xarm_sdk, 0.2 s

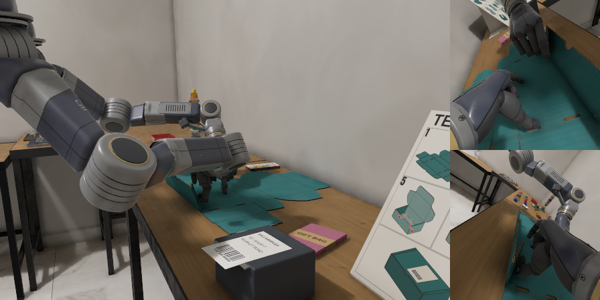R 475 -37 791, -6 41 -91, 5 91 41, 29, tips 16 17 107, 16 78 107, 7 43 74, -10 40 66, -22 39 60. L 560 51 773, -18 -4 -98, -14 99 -1, 67, tips 16 10 122, 15 -101 125, 6 -44 75, -10 -40 66, -21 -39 60. Base. Camera 188 -967 1095, 36 91 -20, 93 -37 -3
right.set_servo_cartesian([474.9, -36.8, 791.0, 155.7, -4.5, 179.1])
right.set_gripper_position(257)
right.move_thumb(15.8, 16.6, 106.6)
right.move_index(16.1, 78.0, 107.4)
right.move_middle(6.6, 43.3, 74.2)
right.move_ring(-9.9, 40.0, 66.5)
right.move_little(-21.5, 39.2, 59.8)
left.set_servo_cartesian([559.5, 50.6, 773.2, -179.1, -10.6, -172.3])
left.set_gripper_position(593)
left.move_thumb(15.7, 9.5, 122.2)
left.move_index(15.3, -101.4, 124.7)
left.move_middle(6.4, -43.6, 74.6)
left.move_ring(-10.1, -39.9, 65.8)
left.move_little(-21.3, -38.5, 60.1)
base.move(0.0, 0.0, 0.0)

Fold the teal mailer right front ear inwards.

right.set_servo_cartesian([476.4, -37.0, 789.9, 155.7, -4.6, 179.0])
right.set_gripper_position(263)
right.move_thumb(16.6, 15.7, 106.6)
right.move_index(16.3, 77.4, 108.1)
right.move_middle(6.5, 43.2, 74.2)
right.move_ring(-10.0, 39.5, 66.1)
right.move_little(-20.9, 39.9, 59.5)
left.set_servo_cartesian([557.2, 52.2, 761.3, -181.2, -11.1, -172.0])
left.set_gripper_position(459)
left.move_thumb(13.6, 6.4, 122.8)
left.move_index(14.4, -91.2, 126.8)
left.move_middle(6.5, -43.6, 74.5)
left.move_ring(-10.2, -40.0, 65.8)
left.move_little(-21.0, -38.5, 59.9)
base.move(0.2, 0.1, 0.0)
